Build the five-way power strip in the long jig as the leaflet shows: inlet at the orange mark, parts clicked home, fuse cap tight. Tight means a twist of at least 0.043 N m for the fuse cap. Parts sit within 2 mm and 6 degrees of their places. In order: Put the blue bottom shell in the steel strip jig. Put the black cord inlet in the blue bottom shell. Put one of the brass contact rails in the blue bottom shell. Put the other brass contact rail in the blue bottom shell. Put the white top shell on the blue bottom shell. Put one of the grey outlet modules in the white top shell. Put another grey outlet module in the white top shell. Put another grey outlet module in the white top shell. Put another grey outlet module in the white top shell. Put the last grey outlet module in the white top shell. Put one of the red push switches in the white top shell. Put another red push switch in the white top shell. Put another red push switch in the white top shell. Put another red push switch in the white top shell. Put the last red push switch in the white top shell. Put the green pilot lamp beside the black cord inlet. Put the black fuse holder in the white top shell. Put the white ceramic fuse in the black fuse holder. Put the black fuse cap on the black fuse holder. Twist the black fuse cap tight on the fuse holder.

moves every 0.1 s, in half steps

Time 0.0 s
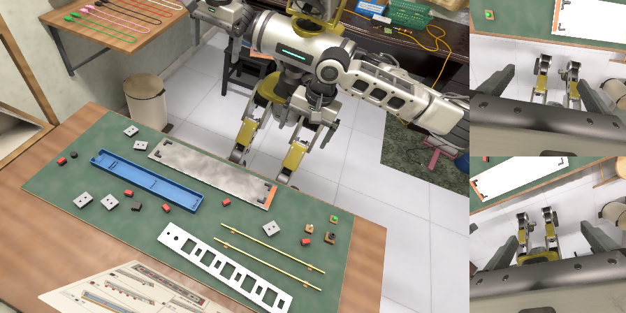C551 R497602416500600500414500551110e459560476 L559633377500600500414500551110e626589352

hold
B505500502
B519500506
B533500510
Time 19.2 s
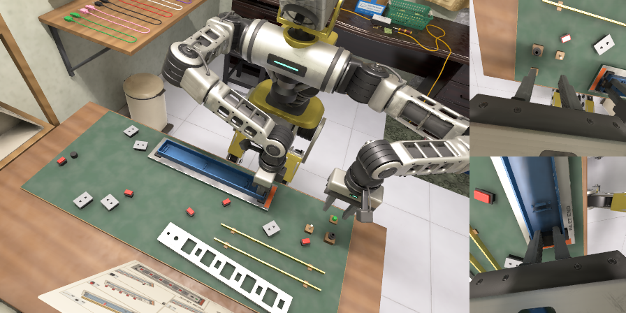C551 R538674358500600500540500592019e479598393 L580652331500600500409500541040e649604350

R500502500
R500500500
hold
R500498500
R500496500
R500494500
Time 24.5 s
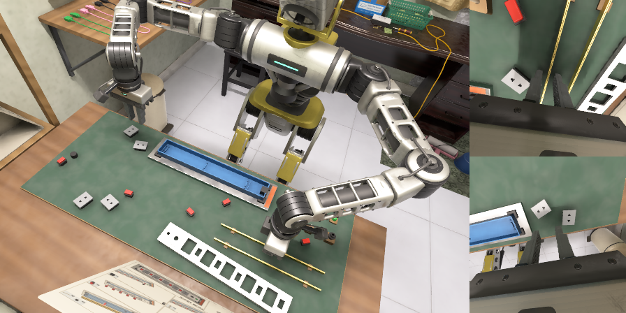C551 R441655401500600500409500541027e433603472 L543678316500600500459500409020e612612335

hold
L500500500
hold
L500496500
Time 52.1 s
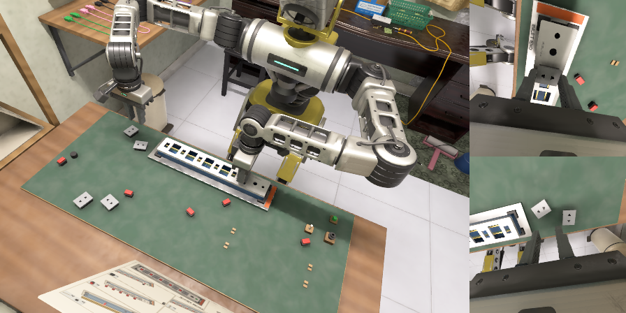C551 R441655401500600500409500541027e433602472 L524666364500600500459500409039e590605336

hold
L498502500
L498504502
L498508502
L500510500
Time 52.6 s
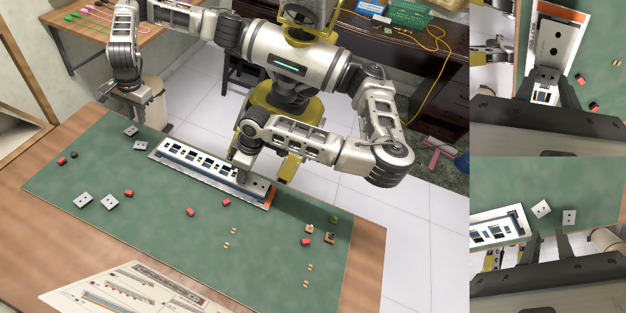C551 R441655401500600500409500541027e433602472 L523667364500600500459500409039e589605336

hold
L500502500
hold
hold
L500506500
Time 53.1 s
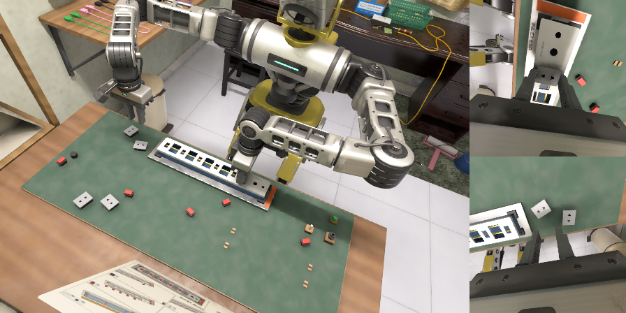C551 R441655401500600500409500541027e433602472 L523668364500600500459500409039e589606336

L500510500
L500514500
L500518500
L500522500
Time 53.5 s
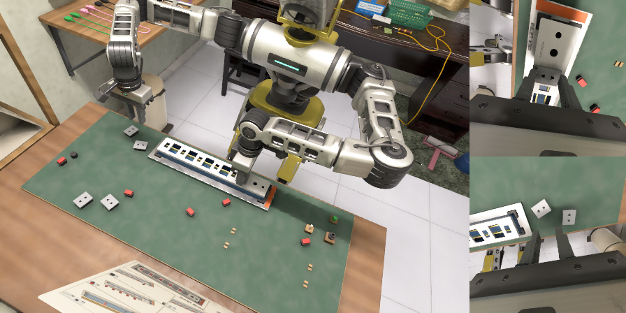C551 R442655401500600500409500541027e433602472 L523669364500600500459500409039e589606336

L500526500
L502526500
L502524500
L502516500
L502506500
L502504500
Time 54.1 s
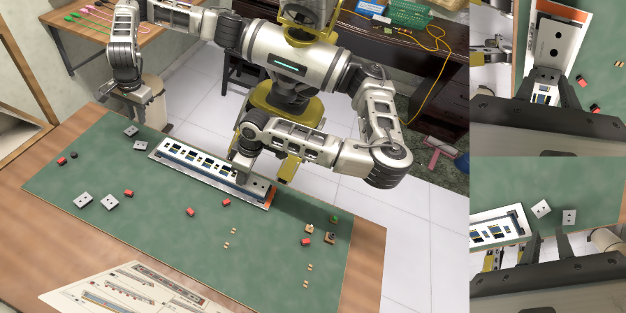C551 R442655401500600500409500541027e433602472 L523669364500600500459500409039e589607336

L500502500
L500500500
L500498500
L502496500
L502494500
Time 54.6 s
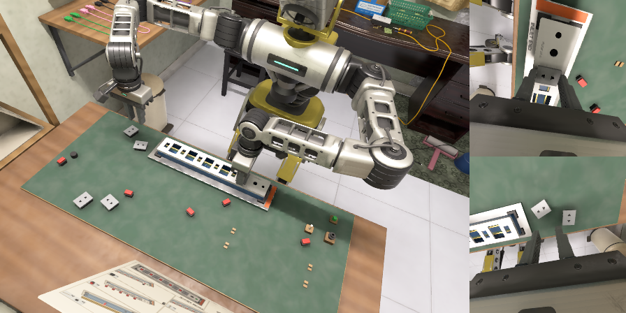C551 R441655401500600500409500541027e433602472 L523669364500600500459500409039e589606336

hold
hold
hold
R499490490500520500529 L500502500
R498482480500542500500 L500504500500500500513
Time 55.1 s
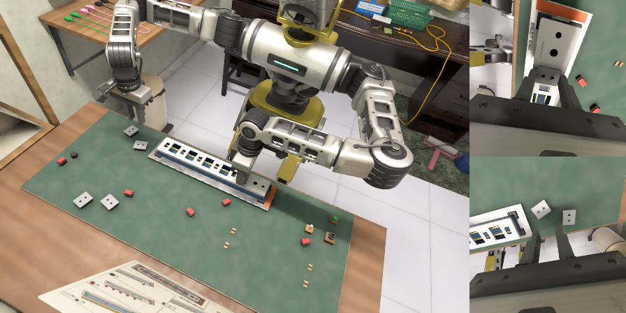C551 R441654400500600500411500546032e433602472 L523669364500600500459500409039e589606336

R495484465500558500500
R492492453500568500500 L500502500
R491498445500578500500
R491500441500584502500
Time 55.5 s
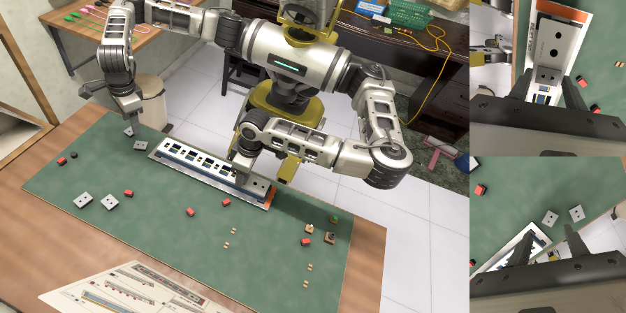C551 R440652391500600500445500584056e432599462 L523669364500600500459500409052e589607336

R491500439500584502500
R491502439500584500500 L502496500
R489502439498586500500e509490443 L504474498
R489502439498586502500e513486445 L509450495
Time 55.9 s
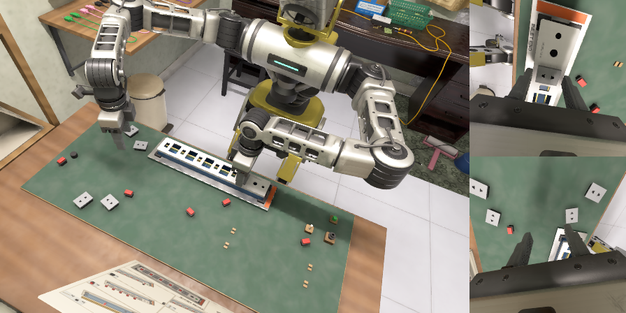C551 R438652377501600501507499600056e433598449 L524667364500600500459500409052e590605336

R491504439500586502500 L528436482
R491506441500586502500 L549432470
R491510441498586502500 L566444460
R491512441498584500500 L578462455500500500488e594482501
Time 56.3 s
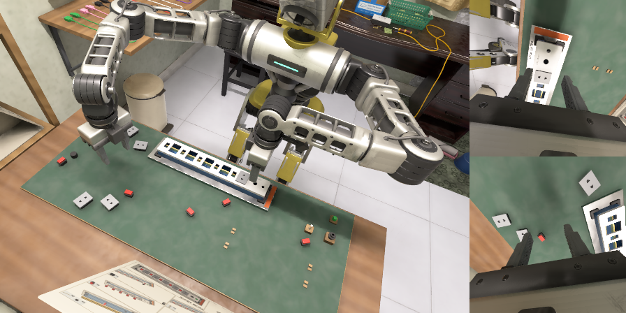C551 R436654364500600500566500575056e437597436 L533653358500600500459500409052e602600335

R491518441500584500500 L585478449e598490507
R491520443500586502500 L587488450
R491528445500586502500 L587494450
R493532449498584502500 L587496450
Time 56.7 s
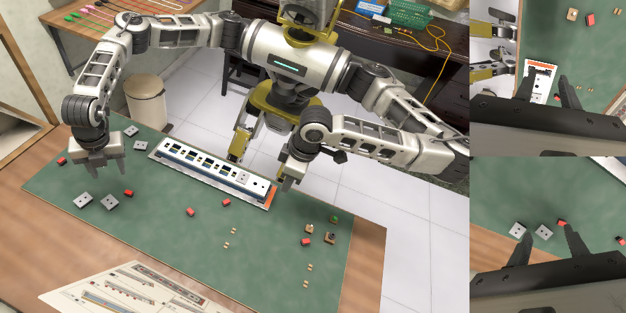C551 R434658351500600501598500520056e443599422 L552649347499600500459500409040e624599338

R494538457498580502500 L585500447
R495540465500576500500 L585500447
R496542476500568500500 L583500451
R497540486500560502500 L576504457
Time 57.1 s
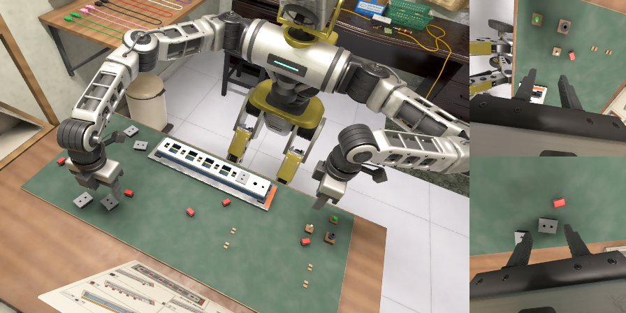C551 R433666344501600500595499468056e450605413 L569649337499600500459500409040e643603345

R497534494500550502500 L557512467
R498526496500538500500 L536520477
R498516498498520500500 L517514489
hold
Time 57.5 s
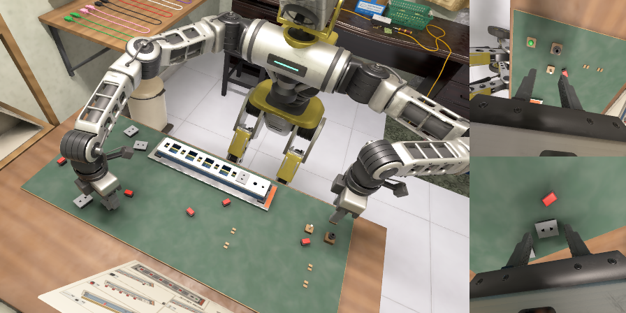C551 R432673342500600500578500438056e451608411 L580652331500600500459500409040e650605350

L500500500
R500500500500500500500
R500502500
R500516500
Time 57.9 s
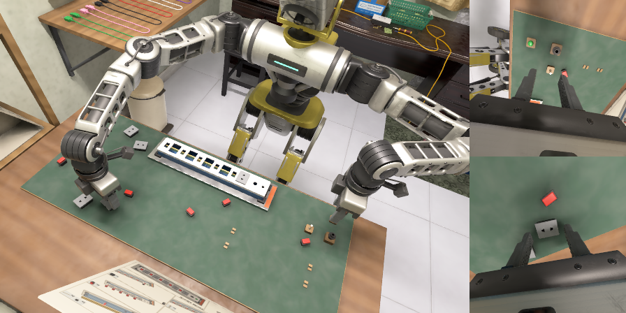C551 R432673342500600499578499438056e451608412 L580652331500600500459500409040e649605350

R500530500
R500524502
R500508500500500500460
R500500500500502500460
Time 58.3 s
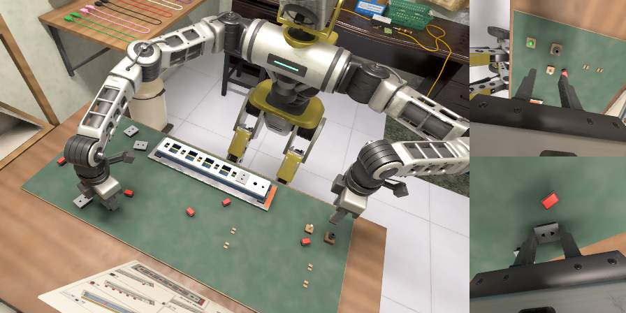C551 R432677343500600500578500438039e451610411 L580652331500600500459500409040e649605350

R500500500500500500461
hold
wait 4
R502496500500498500500
R506474503500488500500
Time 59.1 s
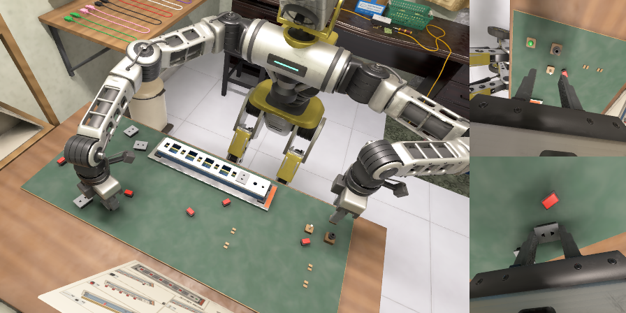C551 R432677343500600500579500438039e451610411 L580652331500600500459500409040e649605350

R514448505500474500500
R541438514500458500500
R568444524502444500500e476454538
R585460532502440500500e478460538
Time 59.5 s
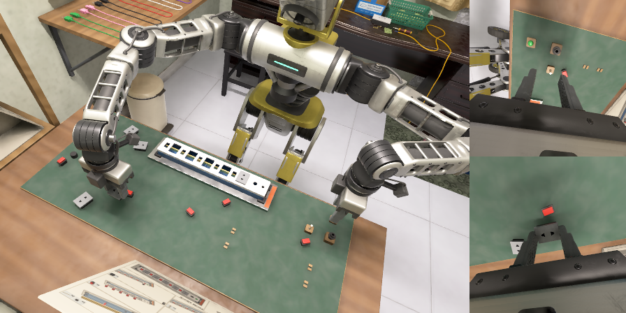C551 R441665345500600500593500464039e447602417 L580652331500600500459500409040e649605350

R595476535502440498500e483474533
R601490535500438498500e488482523
R601496535500438498500
R601500537502438498500
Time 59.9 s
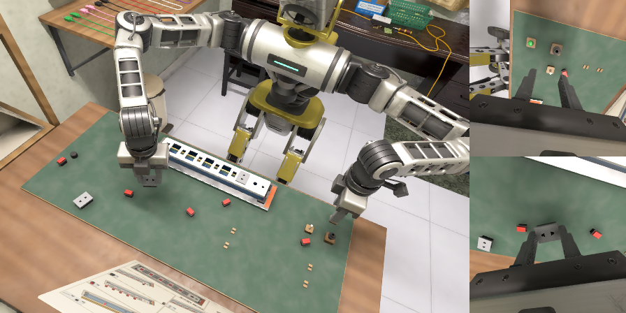C551 R462662353500600500599500510039e444597422 L580652331500600500459500409040e649605350

R601500535502438500500
R603500535500438500500
R603500535500440498500
R601500535502440498500
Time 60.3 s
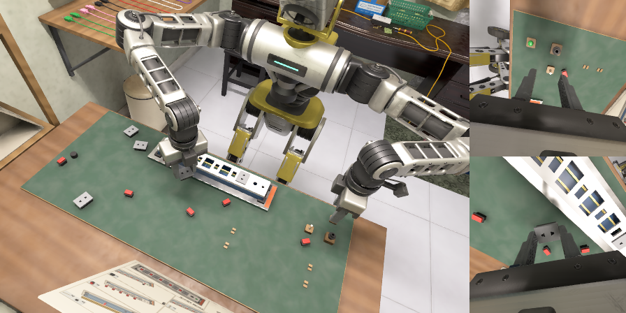C551 R485662361499600499584501554039e445596421 L580652331500600500459500409040e649605350

R599502535502440498500
R595502535500442498500
R587504532500446498500e527494468
R562514522500458500500
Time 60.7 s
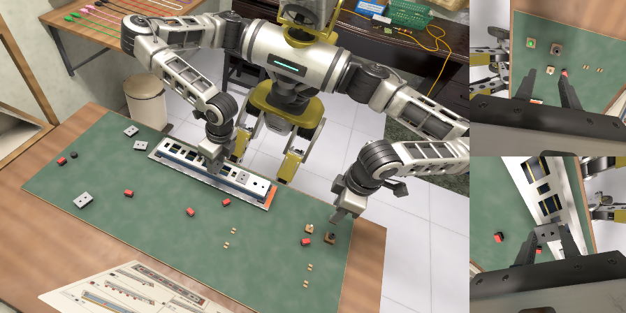C551 R505662369500600500553500585039e450595414 L580652331500600500459500409040e649605350

R537524511500472500500
R518520506500486498500
hold
R500500500500500500500
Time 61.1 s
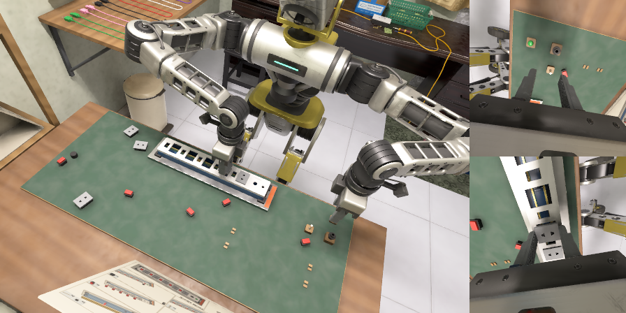C551 R511666370500600500541500591039e453596411 L580652331500600500459500409040e649605350

hold
hold
R500502500
R500506500
R500510500
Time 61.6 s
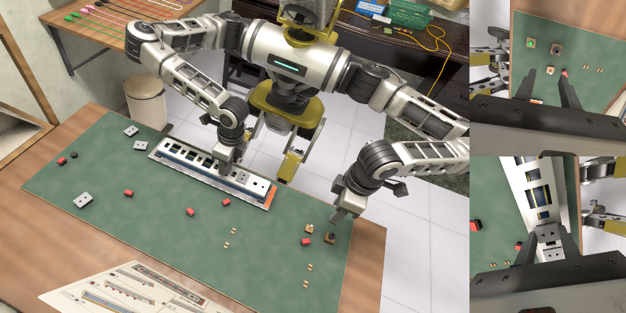C551 R510666370500600500541500591039e453596411 L580652331500600500459500409040e649605350

R500510498
hold
R500504500
hold
hold
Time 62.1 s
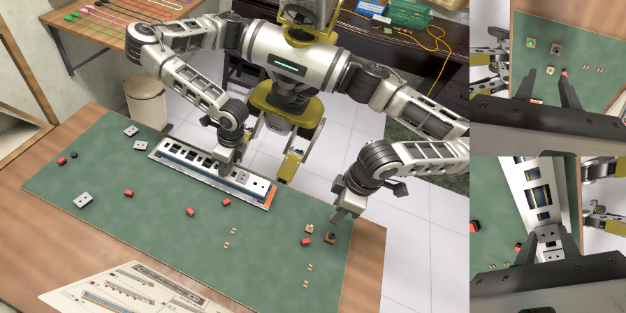C551 R511668370500600500541500591039e453597411 L580652331500600500459500409040e649605350

R500504500
R500510500
R500514500
R500516500
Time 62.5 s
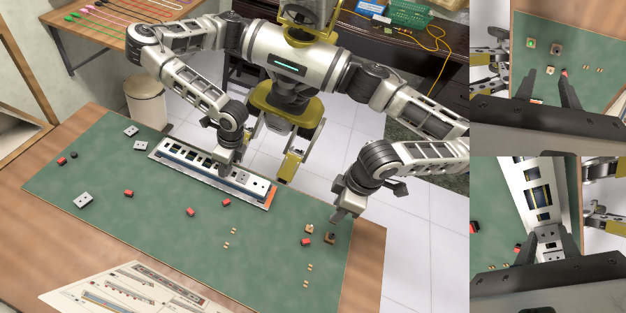C551 R511669370500600500541500591039e453598410 L580652331500600500459500409040e649605350

R500522500
R500526500
R500526500
R500524500
R500516502
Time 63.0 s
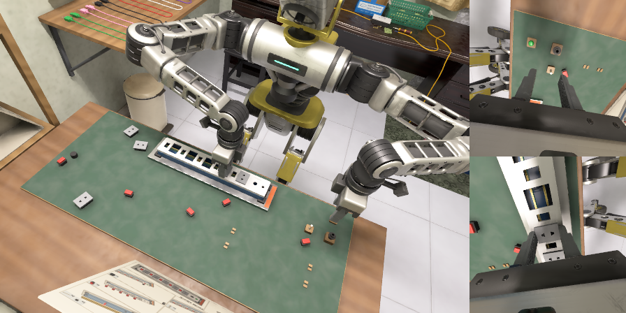C551 R511669370500600500541500591039e453598410 L580652331500600500459499409040e649605350

R500506502
R500504500
R500502500
R500500500
R500498500
R500496500
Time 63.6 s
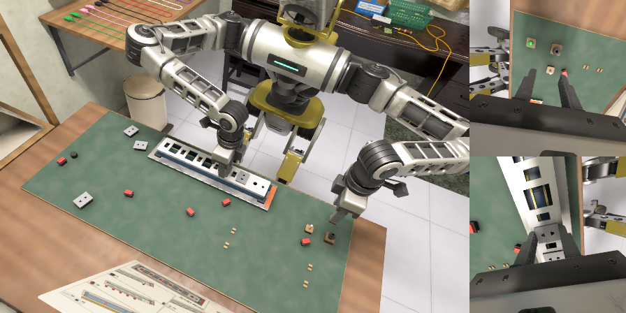C551 R511669370500600500541500591039e453598410 L580652331500600500459500409040e649605350

R500494500
hold
hold
hold
R500502500
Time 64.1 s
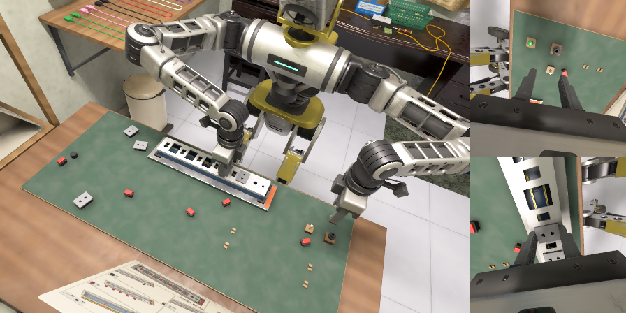C551 R511668370500600500541500591039e453598411 L580652331500600500459500409040e649605350

R500506500500500500513
hold
hold
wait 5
R498498502
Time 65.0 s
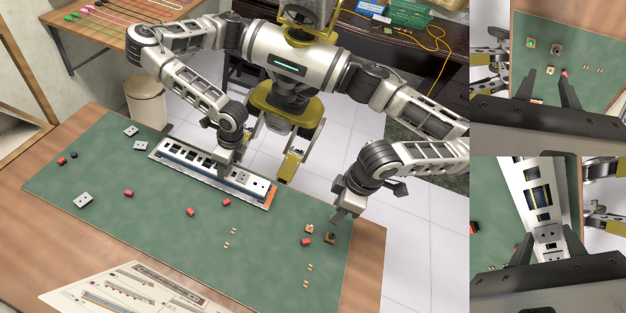C551 R511669370500600500541500591052e453598411 L580652331500600500459500409040e649605350

R488482505500508500500
R469468511500518500500
R440476523500532500500
R415492530500542500500
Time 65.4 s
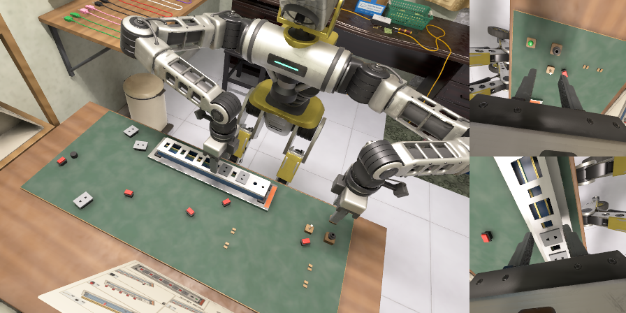C551 R503664373500600500553500585052e448596417 L580652331500600500459500409040e649605350

R402500535502546500500e451496580
R400500535502548500504e454496586
R402500535500548500500
R402500535500546502500
